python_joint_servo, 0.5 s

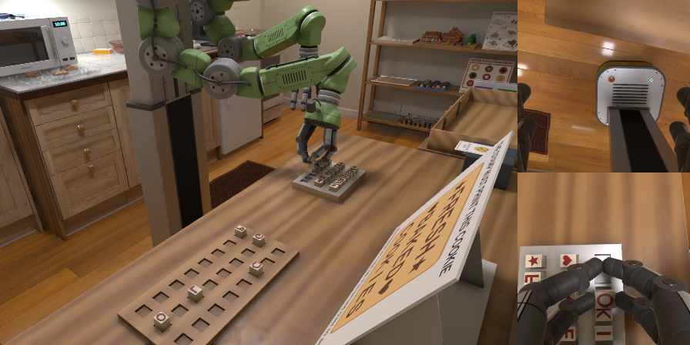R joints -22 -3 60 47 85 158 -46, 482 -141 73, -8 -46 -88, -99 16 0, 0, tips 18 -7 146, 18 6 146, -18 17 147, -18 -15 147. L joints -4 -59 89 86 113 156 -154, 343 182 127, 0 0 -100, 0 -100 0, 126, tips 18 74 147, 18 -74 147, -18 -74 147, -18 74 147. Torso joints 767. Base. Camera 773 -978 486, -42 78 -46, 89 46 -2
right.servo_j([-0.389, -0.060, 1.040, 0.819, 1.487, 2.750, -0.799])
right.gripper.move(0.000)
right.move_thumb(0.018, -0.007, 0.146)
right.move_index(0.018, 0.006, 0.146)
right.move_middle(-0.018, 0.017, 0.147)
right.move_ring(-0.018, -0.015, 0.147)
left.servo_j([-0.061, -1.024, 1.551, 1.494, 1.968, 2.728, -2.683])
left.gripper.move(0.126)
left.move_thumb(0.018, 0.074, 0.147)
left.move_index(0.018, -0.074, 0.147)
left.move_middle(-0.018, -0.074, 0.147)
left.move_ring(-0.018, 0.074, 0.147)
torso.move(0.767)
base.move(0.000, 0.000, 0.000)

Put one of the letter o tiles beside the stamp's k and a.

right.servo_j([-0.385, -0.043, 0.998, 0.839, 1.509, 2.725, -0.778])
right.move_thumb(0.018, -0.005, 0.145)
right.move_index(0.018, 0.003, 0.144)
right.move_middle(-0.018, 0.012, 0.145)
right.move_ring(-0.018, -0.010, 0.145)
